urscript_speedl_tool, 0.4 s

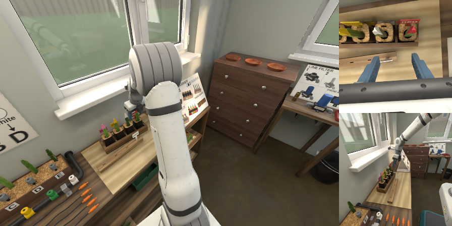R -198 522 618, -20 96 20, 70 0 72, 62. Camera 730, 0 63 77, 100 0 0

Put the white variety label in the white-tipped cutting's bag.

speedl(in_tool([-0.108, -0.074, 0.103, 0.03, 0.01, -0.12]), a=5)
rq_move(111)
